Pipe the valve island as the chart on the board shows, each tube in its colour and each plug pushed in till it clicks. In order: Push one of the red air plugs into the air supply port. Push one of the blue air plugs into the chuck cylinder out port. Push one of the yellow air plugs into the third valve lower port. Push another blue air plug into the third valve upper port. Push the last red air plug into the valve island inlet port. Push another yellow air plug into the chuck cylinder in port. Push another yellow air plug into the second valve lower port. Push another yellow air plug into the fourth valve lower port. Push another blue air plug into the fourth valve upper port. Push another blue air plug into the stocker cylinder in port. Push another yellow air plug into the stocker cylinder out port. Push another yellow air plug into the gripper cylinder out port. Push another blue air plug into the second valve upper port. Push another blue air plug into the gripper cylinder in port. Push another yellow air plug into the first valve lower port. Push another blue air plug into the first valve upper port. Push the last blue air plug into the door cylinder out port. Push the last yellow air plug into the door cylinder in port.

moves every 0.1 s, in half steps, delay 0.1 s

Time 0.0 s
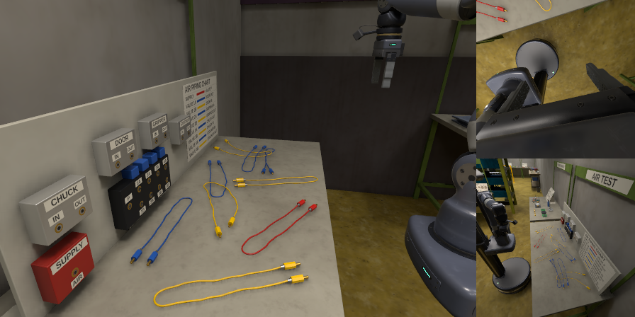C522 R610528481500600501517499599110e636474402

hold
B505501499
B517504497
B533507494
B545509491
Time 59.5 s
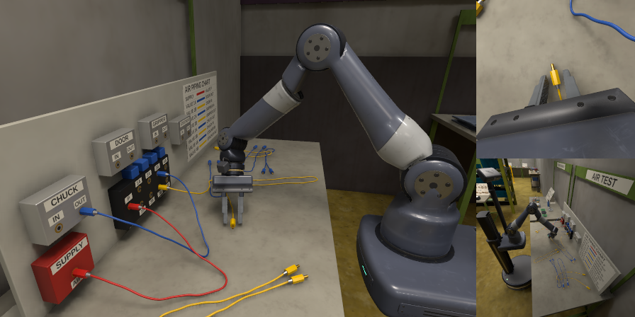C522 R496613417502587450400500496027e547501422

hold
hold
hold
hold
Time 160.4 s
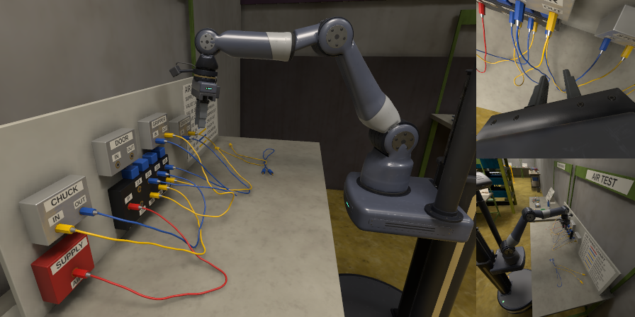C522 R475557462487599493453500588030e568490468

R593552571500436500500
R593552571500436500500
R591550570500436500500
R591552570500436500500
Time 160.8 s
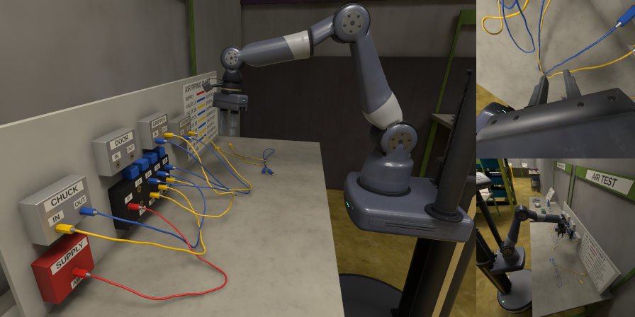C522 R495569477491599488417500556030e579484474

R591554570497436501500
R589554567493438502500
R587558567487438502500
R582564563477440501500
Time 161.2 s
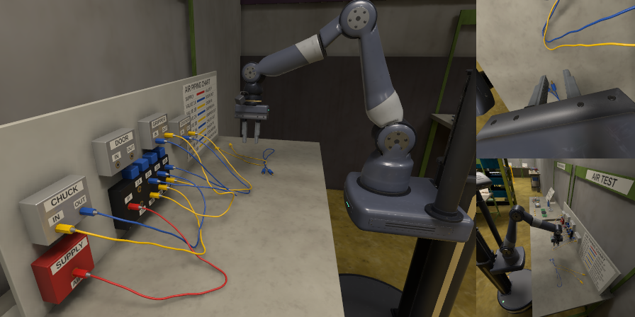C522 R514581492497598481401500512030e584482481

R574574556463448498500
R563576546453458495500
R541568530464472494500
R520552515480484496500
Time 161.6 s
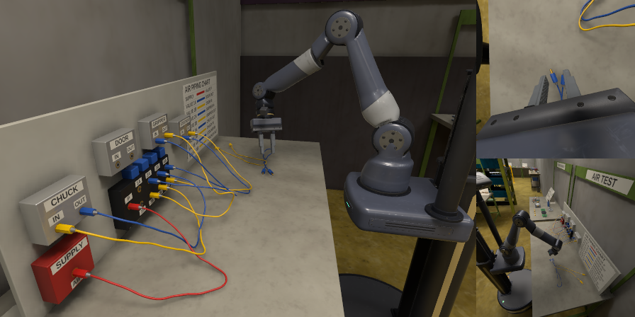C522 R529599504511588454403499475030e575492496

R508528503
hold
hold
R502498501500500500500
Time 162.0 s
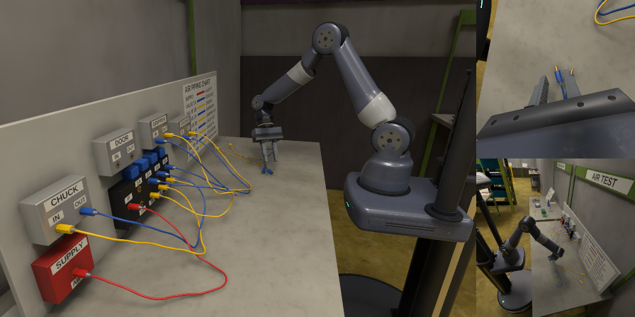C522 R530602505513586452404500472030e573494499

hold
R501500498500500500488
R504500489500498500500
R507502479500494500500
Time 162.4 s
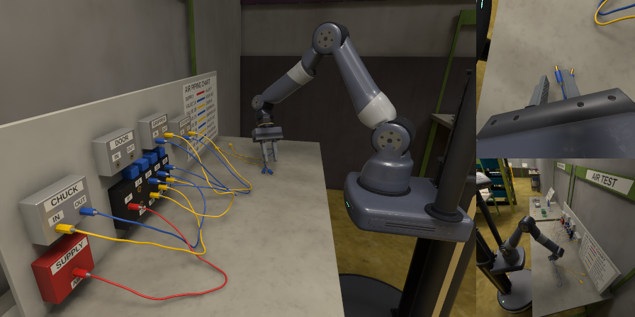C522 R530602504514586451404500472018e573494499

R505514485
R502528494
R503534499
R502534501
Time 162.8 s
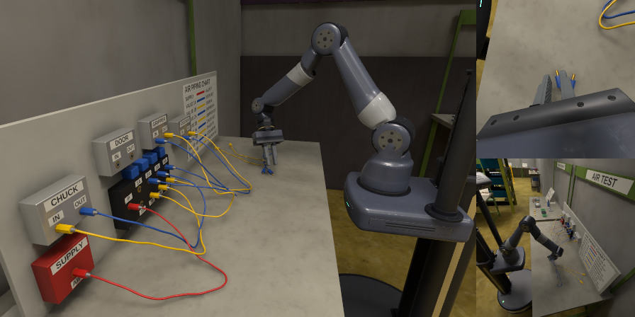C522 R531608502515586452405500470018e570496499

R502530501
R500524500
R503512499
hold
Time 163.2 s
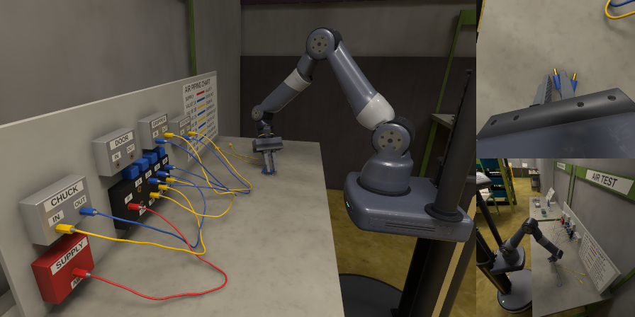C522 R530613502515586452405500470018e568499501

hold
R500498500502500501482
hold
hold
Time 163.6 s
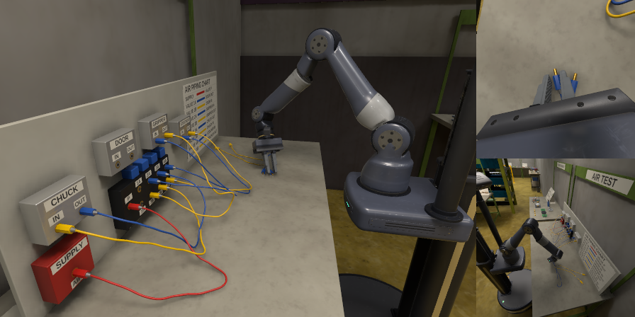C522 R530613502515587452405500470014e568498500

R502500501
R502498501
R502488501
R500476500
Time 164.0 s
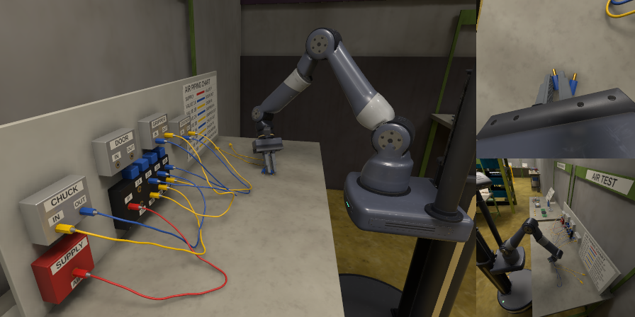C522 R531612502515587452405500470013e568498500

R500470500
R503472499
R503484499
hold
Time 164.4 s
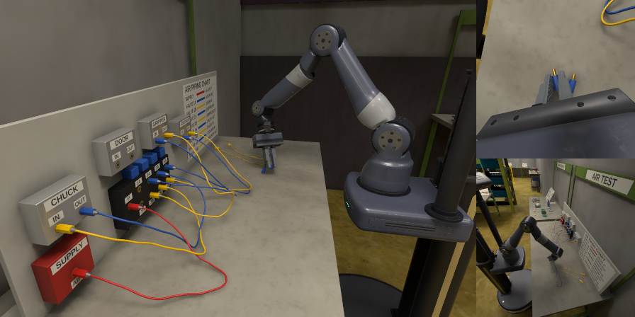C522 R531607502515587453405500470013e571495498

hold
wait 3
R501500498
hold
hold
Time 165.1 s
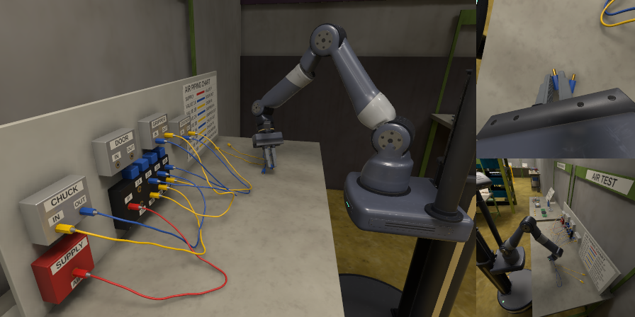C522 R530607502515587452405500470013e571495498

hold
R485498506502518501500
R468496515504538501500
R455494523506552500500
R446494524508562501500
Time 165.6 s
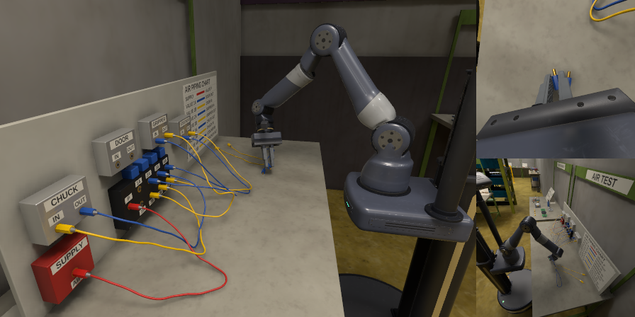C522 R526606504506588452401500488013e572495499

R443494527510568501500
R446494529509568499500
R449496532507568498500
R455498536508568496500
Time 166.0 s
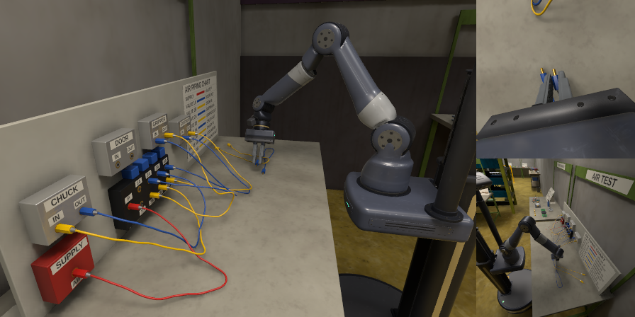C522 R513605510484590460407500537013e573494499

R463498541508568496500
R468498544505570497500
R472498546503568497500
R472498546504568495500
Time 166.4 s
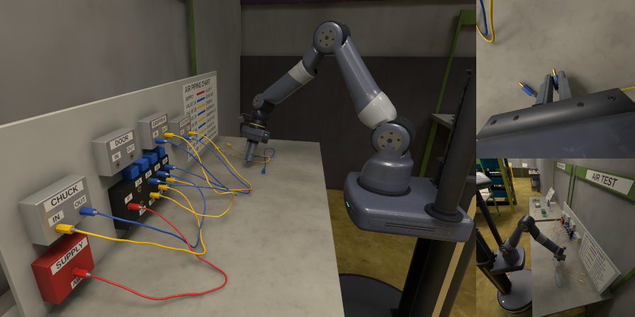C522 R505605520469592478443500582013e573494498

R474498546504568495500
R478500547503568497500
R484502549501568498500
R488502549500566500500
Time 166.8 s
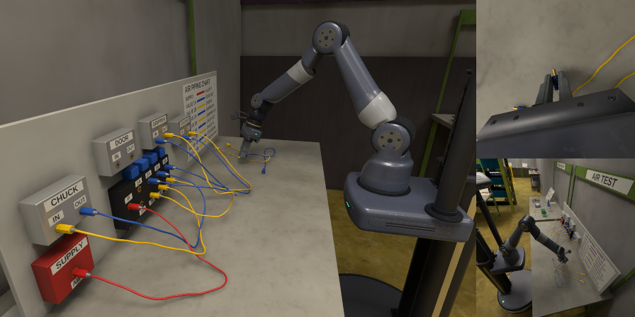C522 R500605529465594495484500599013e572494498

R494502551502564501500
R500502552501564503500
R501504553501564503500
R503504554501564503500
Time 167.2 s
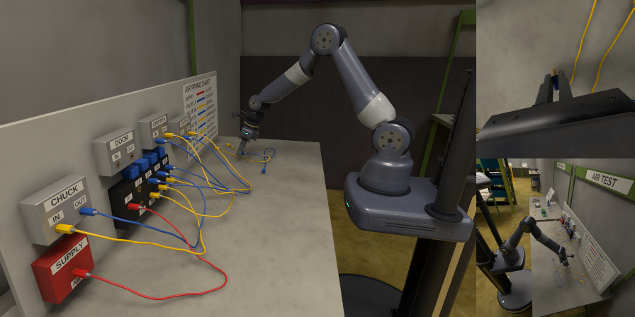C522 R498606540466593512532500595013e571496499

R504506552503562503500
R505510548504558506500
R503520535508540509500
R503526518510520509500
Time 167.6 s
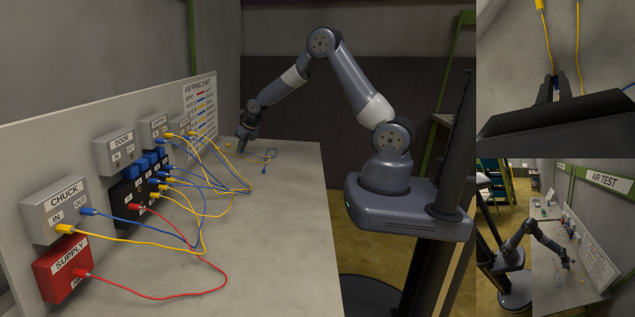C522 R499608551471591528569500573013e568499501

R503520505506508506500
hold
hold
hold
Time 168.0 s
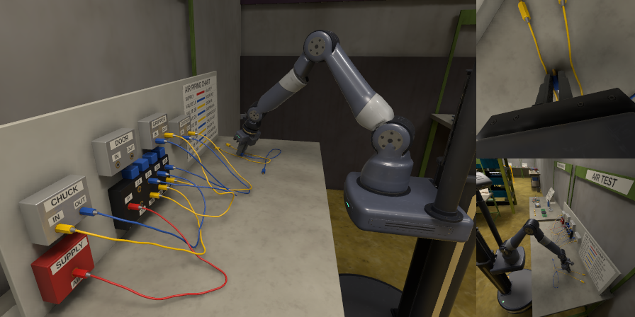C522 R499612552469589533573500569013e567500501

R501498498500500500514
R500498500502500501511
hold
hold
R501490503500500500506
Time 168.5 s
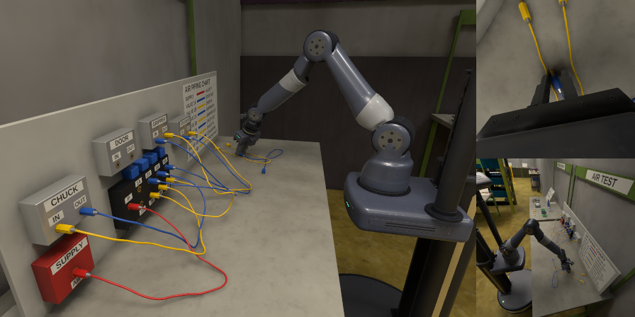C522 R499612552469589534573499569024e567500501

R499472508500502500500
R488460530499506502500
R476460560501510503500
R467466582503512503500
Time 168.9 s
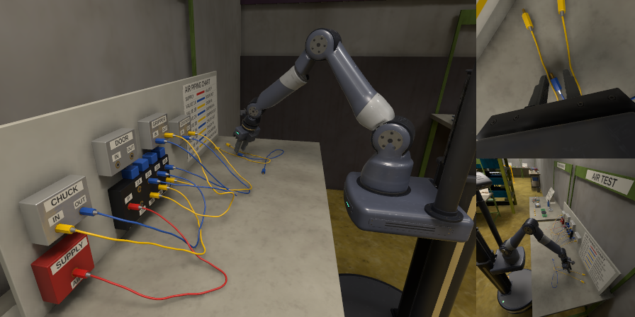C522 R497606557470589535575500566030e567500502

R462468591503514503500
R460474594503514503500
R463484587506514502500
R472498571506512502500
